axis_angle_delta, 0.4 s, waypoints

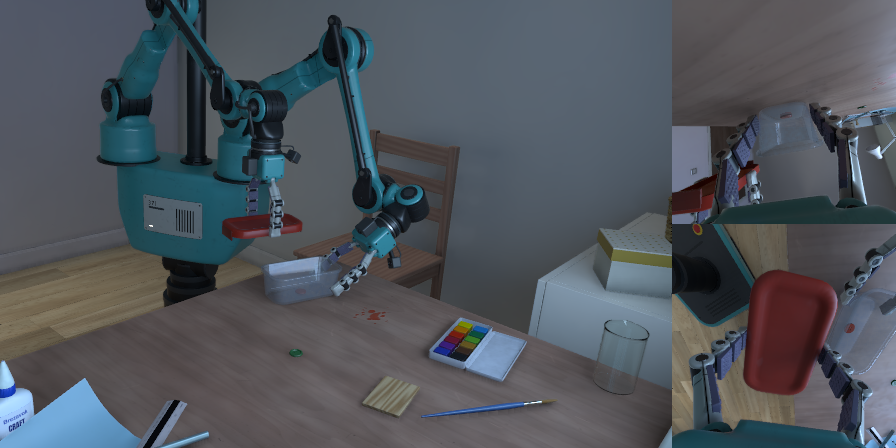R 332 359 107, 1 0 -100, 65 76 1, 95. L 367 523 22, 61 -54 -58, 66 75 0, 75. Camera 1529 848 543, -92 -25 -31, -28 96 7

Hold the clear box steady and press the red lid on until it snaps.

right position: 0.6 1.0 0.0; gripper: 8.6
left position: -0.1 -0.2 0.0; rotation: -0.10 0.01 -0.99 0.6; gripper: 7.1
